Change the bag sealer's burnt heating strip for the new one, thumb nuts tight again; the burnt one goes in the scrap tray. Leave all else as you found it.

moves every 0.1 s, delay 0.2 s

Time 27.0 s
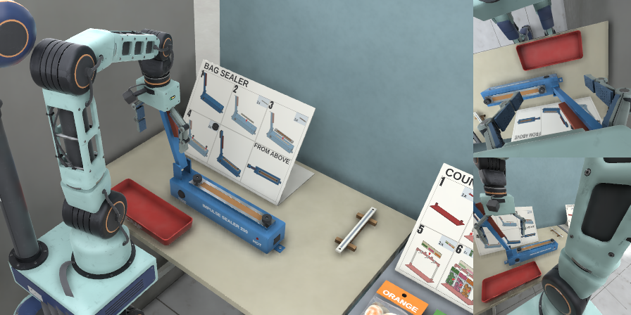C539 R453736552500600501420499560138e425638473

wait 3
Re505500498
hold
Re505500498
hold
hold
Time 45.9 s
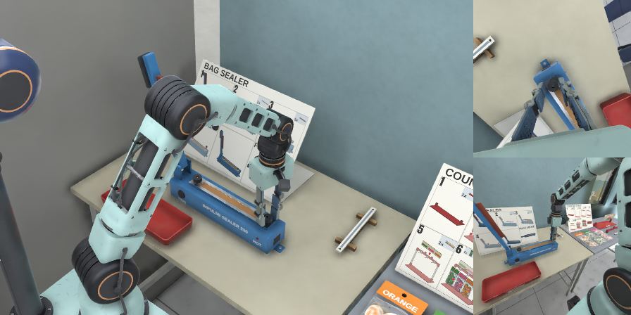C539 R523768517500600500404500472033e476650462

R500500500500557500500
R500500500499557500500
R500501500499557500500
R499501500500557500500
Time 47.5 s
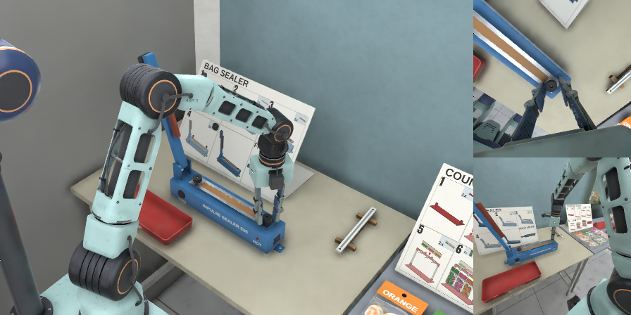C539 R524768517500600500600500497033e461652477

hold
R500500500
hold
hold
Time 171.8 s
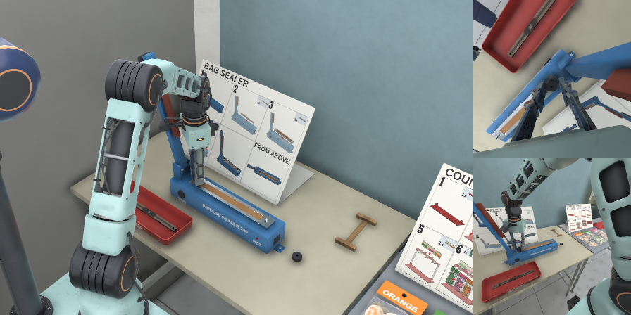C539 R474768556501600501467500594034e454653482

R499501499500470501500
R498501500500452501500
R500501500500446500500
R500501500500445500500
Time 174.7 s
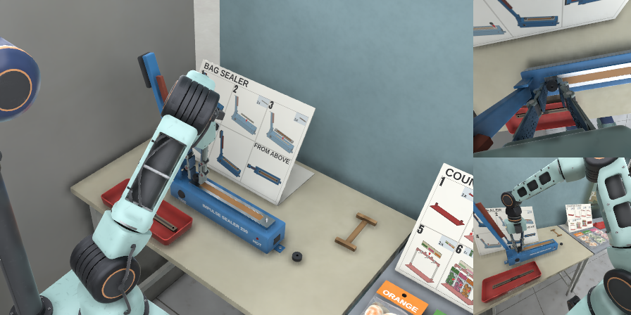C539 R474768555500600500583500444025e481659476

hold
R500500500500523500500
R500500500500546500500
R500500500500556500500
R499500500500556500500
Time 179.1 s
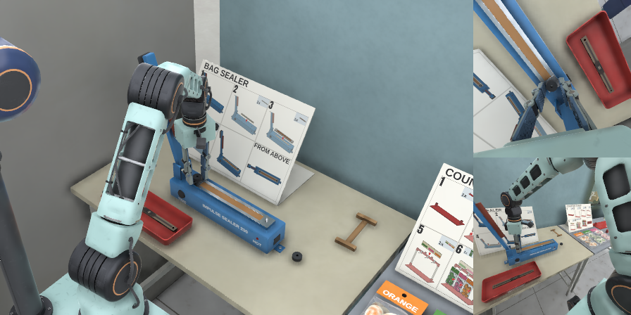C539 R474768556501600500426500433034e466654480

R501500500500444500500
R500500500500445500500
R500500500500445500500
R500500500500444500500
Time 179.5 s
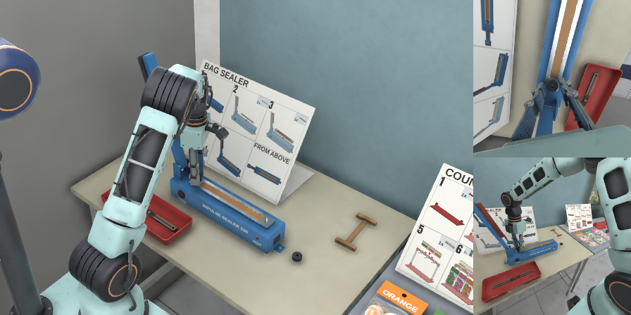C539 R474768555500600500501500400034e472656478

R500500500500444500500
R500500500500446500500
R500500500500464500500
R500500500500485500484
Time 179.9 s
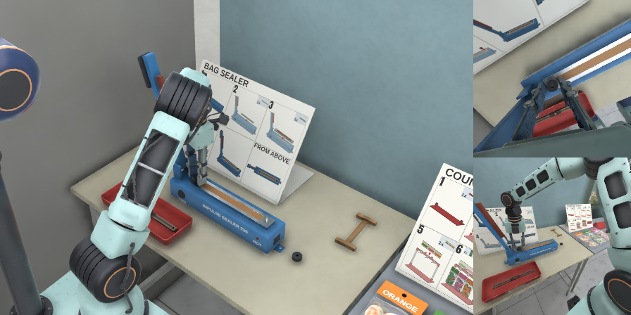C539 R474768555500600500575500433034e479658477

hold
R500500500
hold
hold
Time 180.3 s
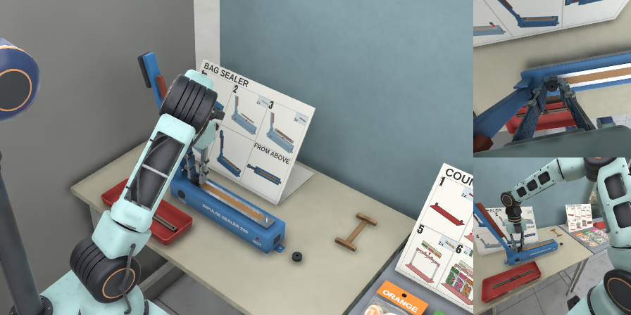C539 R474768555501600500583500444026e480659476

hold
R500500500500500500490
hold
hold
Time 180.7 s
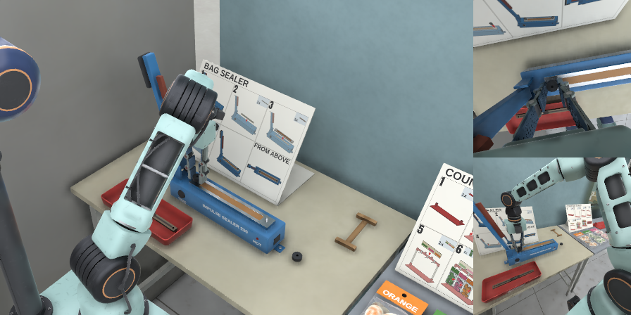C539 R474768555500600500583500444025e480659476

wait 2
R500500500500523500500
R500500500500547500500
R500500500500556500500
R500500500500556500500
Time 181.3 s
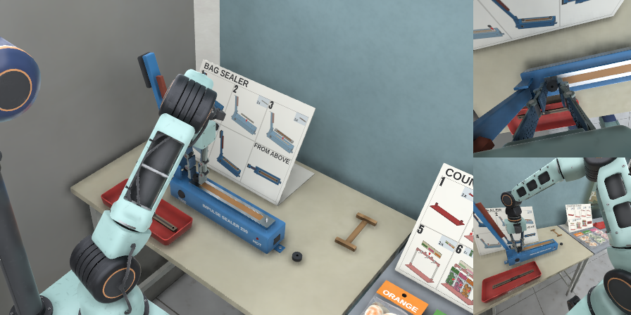C539 R474768555500600500559500420025e477657477

R500500500501556500500
R500500500501556500500
R499500500500556500500
R499500501500556500500
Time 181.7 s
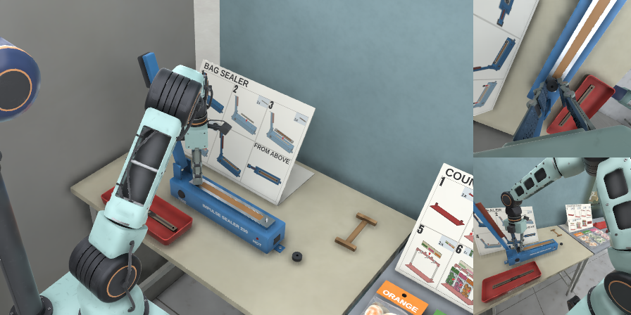C539 R474768555500600500490500400025e470655478

R499501501500556499500
R499501501500556499500
R499501501500555500500
R499501501500555500500
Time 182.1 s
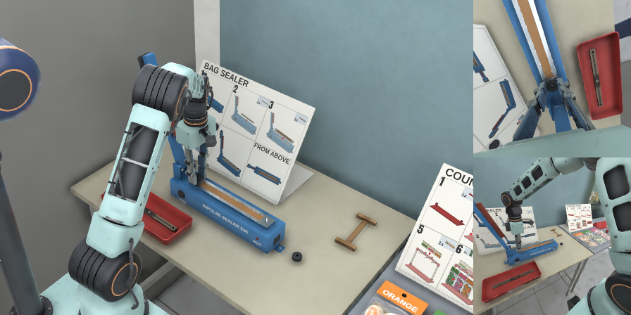C539 R474768555500600500419500442025e464654480

R499501501500555499500
R499501501500556499500
R499501501500556499500
R499501500500555499500
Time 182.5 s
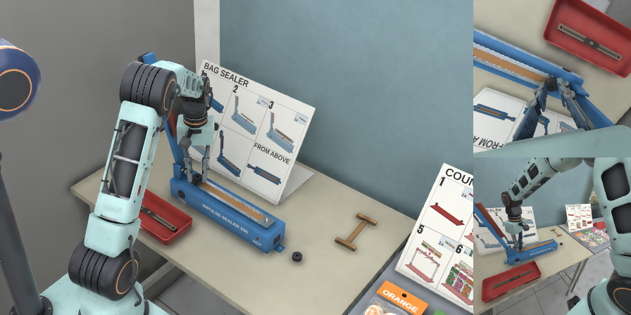C539 R474768555500600500405500531025e459653482

R499501500500556500500
R499501500500552500500
R499501500500532500500
R499501500500511500500
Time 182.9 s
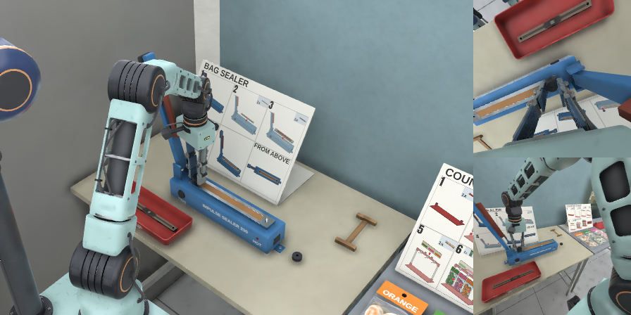C539 R474768555500600500458500591025e453653483

hold
hold
R499501500500500500510
R499501500500500500508
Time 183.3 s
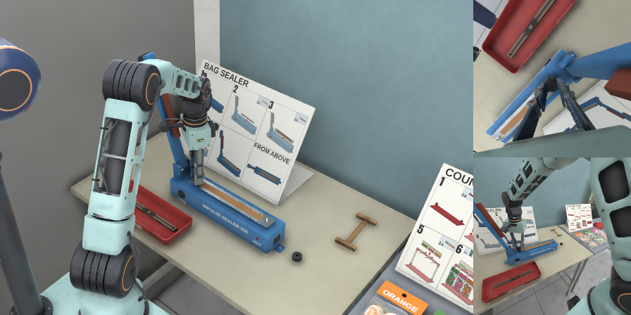C539 R474768555500600501467499594025e453653483

hold
R501500500
R501500500500496500500
R501500500500477500500
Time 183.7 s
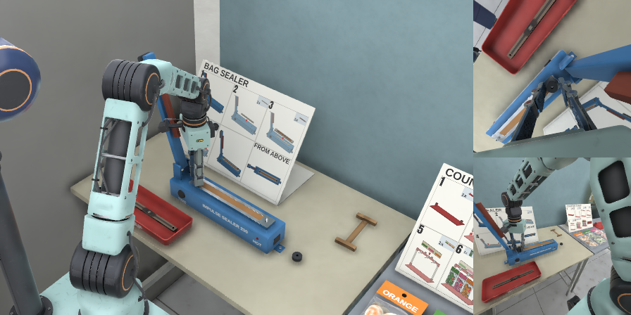C539 R474768555500600501467500594033e453653483

R500500500500456500500
R500500500500446500500
R500500500500444500500
R501500500500444500500
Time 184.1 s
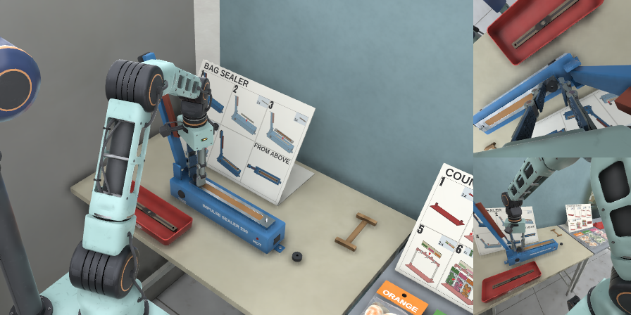C539 R474768555500600500430500571033e456653482

R501500500500444500500
R500500500500444500500
R500500500500444500500
R500500500500443500500
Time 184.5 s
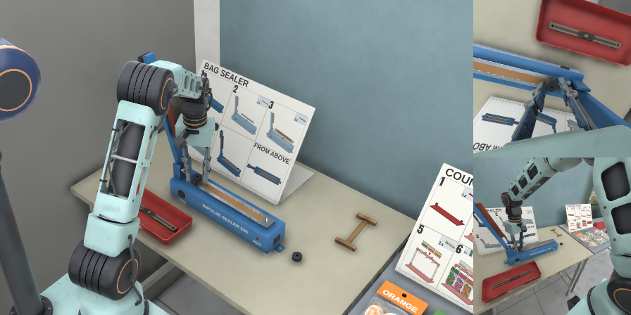C539 R474768556500600500400500496033e461653481

R500500500500444500500
R500500500500445500500
R501500500500444500500
R501500501500444500500
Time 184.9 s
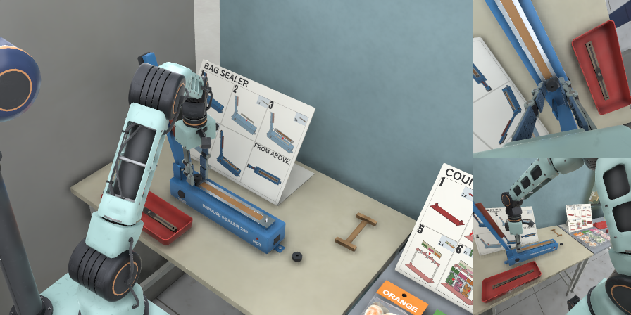C539 R474768555500600500437500422033e467654479

R500500501500444500500e518506496
R500500500500444500500
R500500499500444500500
R500500500500444500500
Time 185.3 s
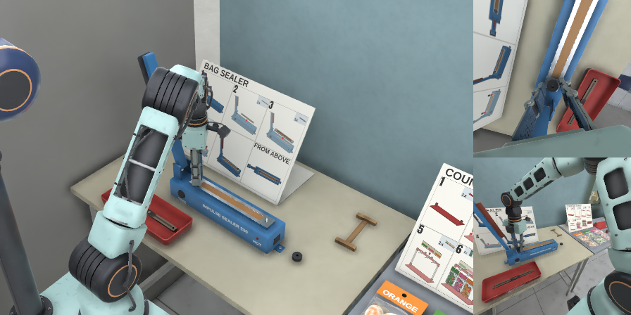C539 R474768556500600500515500401033e475656478

R500500500500448500500
R501500500500467500500
R500500500500488500484
hold
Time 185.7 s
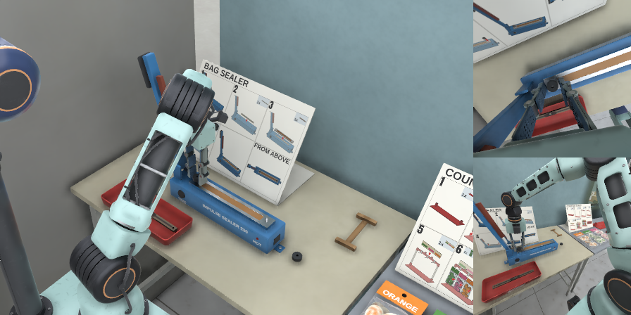C539 R474768555500600500581500441033e480659476

hold
R500500500
hold
hold
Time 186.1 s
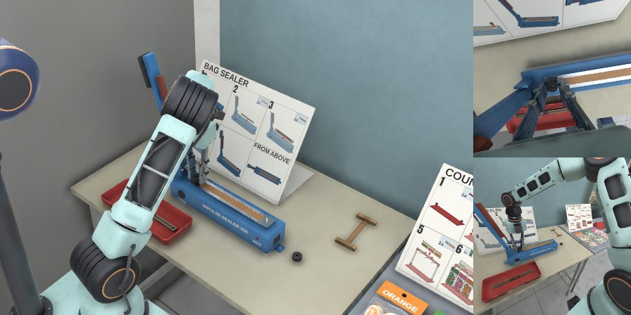C539 R474768556500600500583500444026e480659476

hold
hold
R500500500500524500500
R500500500500547500500
R500500500500555500500
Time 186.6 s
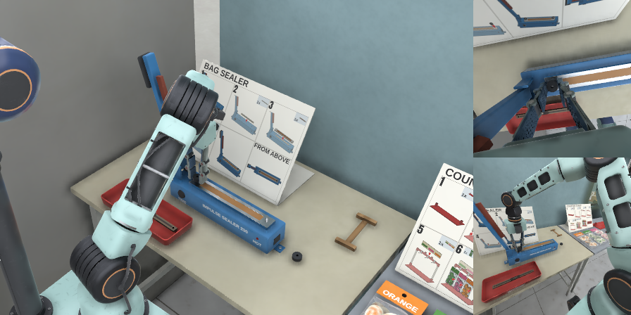C539 R474768556500600500574500433026e479658477

R499500500500555500500
R499500500500555500500
R499501500500556500500
R499501501500555500500
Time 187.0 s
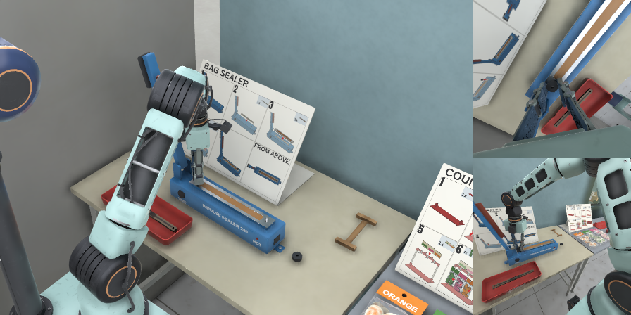C539 R474768555500600500500500400026e472656478

R499501501500556500500
R499501501500556500500
R499501501500556500500
R499501501500556500500
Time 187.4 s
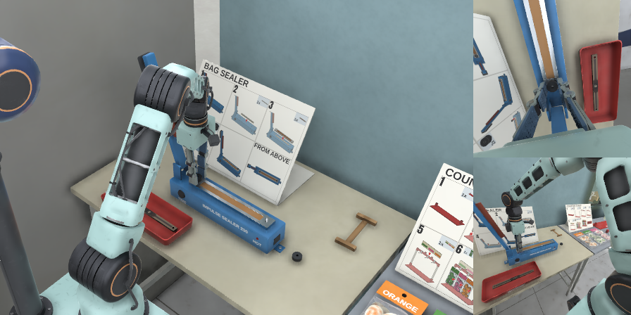C539 R474768555500600500426500433026e466654479

R499501501500556500500
R499501501500556500500
R499501501500556500500
R499501501500556500500
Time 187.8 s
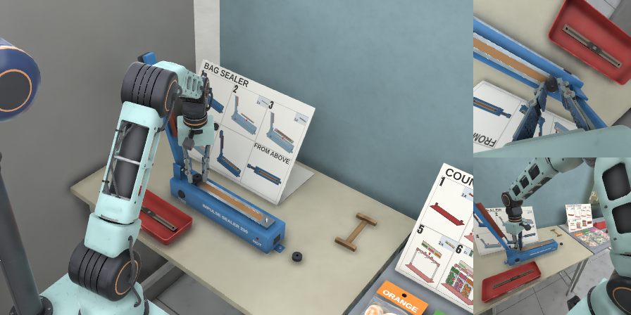C539 R474768555500600500400500510026e460653481

R500501501500556500500
R500501501500556500500
R500501501500552500500
R500501501500533500500
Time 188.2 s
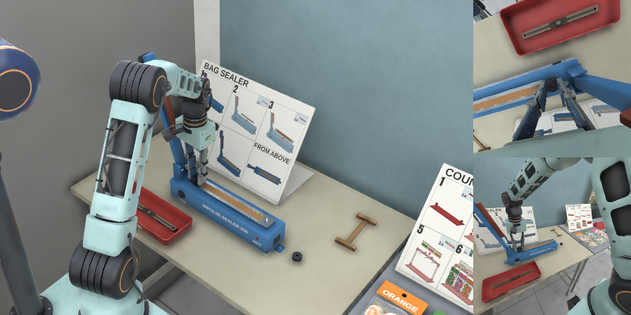C539 R474768555500600500441500581026e455653482

hold
hold
R500501501500500500500
hold
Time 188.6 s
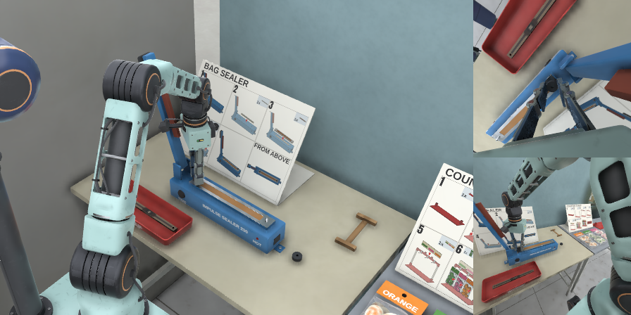C539 R474768555500600501467499595026e453653483

hold
R500501501500499500510
R500501501500499500508
hold
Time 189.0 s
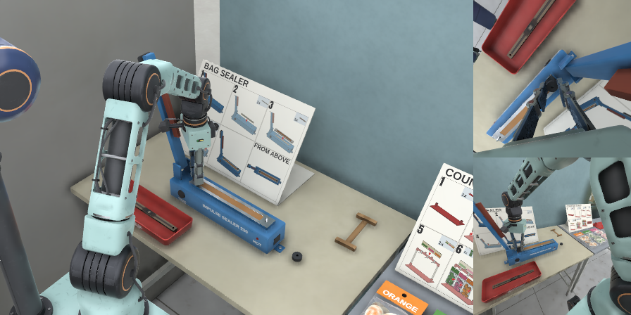C539 R474768556500600501468499595029e453653483

hold
R500500499500496500500
R500501499500477500500
R500500499500456500500
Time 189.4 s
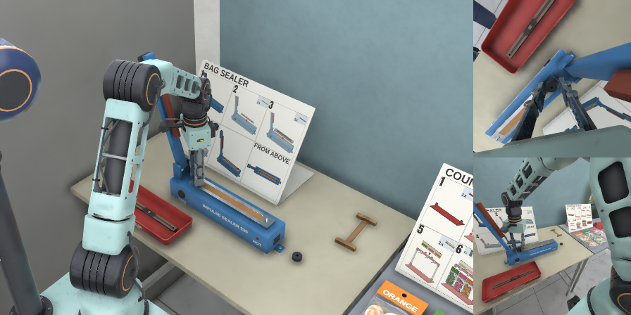C539 R474769556500600501465499594034e453653483

R501500500500445500500
R500500500500444500500
R500500500500444500500
R500500500500444500500
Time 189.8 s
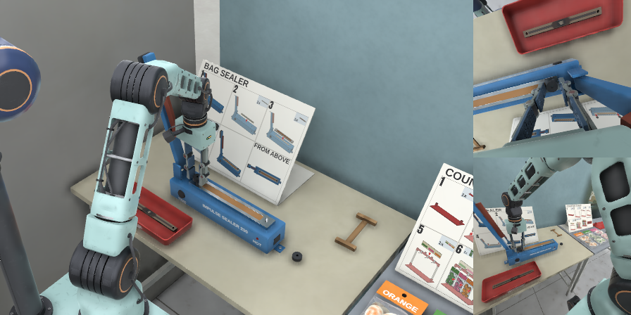C539 R474769555500600500411500546034e458653482

R501500500500444500500
R500500500500444500500
R500500500500445500500
R500500500500445500500
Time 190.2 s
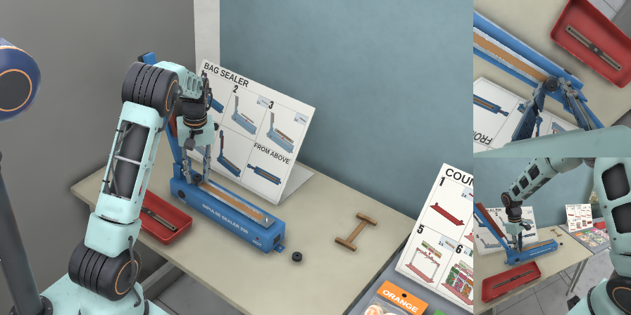C539 R474769555500600500411500455034e463654480

R501500500500444500500
R501500500500444500500
R500500500500443500500
R500500500500445500500
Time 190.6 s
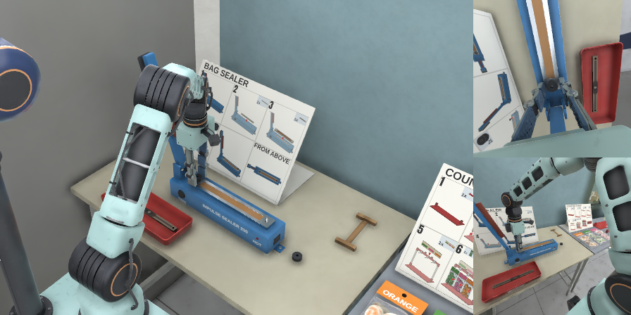C539 R474769555500600500464500407034e469655479

R500500500500444500500
R500500500500444500500
R500500501500444500500
R500500500500448500500e519508496
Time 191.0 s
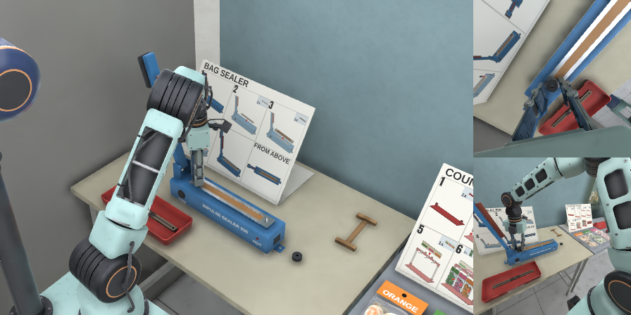C539 R474769555500600500554500416034e475657477

R500500500500467500500
R501500500500488500484
hold
hold
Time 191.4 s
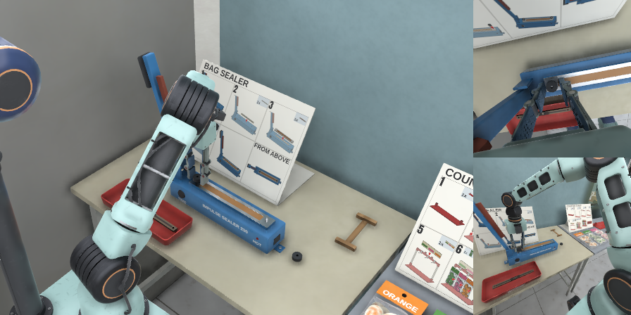C539 R474769556500600500583500445033e481659476

hold
hold
hold
R500500500500501500490
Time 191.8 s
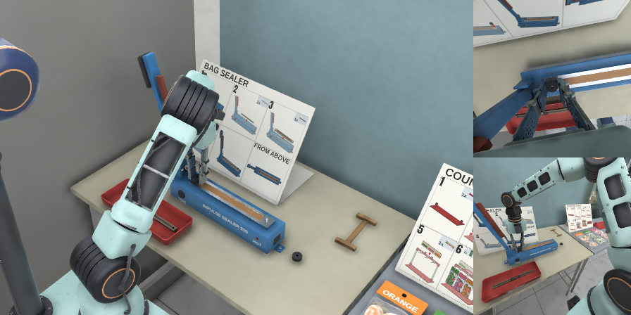C539 R474769556500600500583500444026e481659476

hold
hold
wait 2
R500500499500523500500
R500500499500546500500
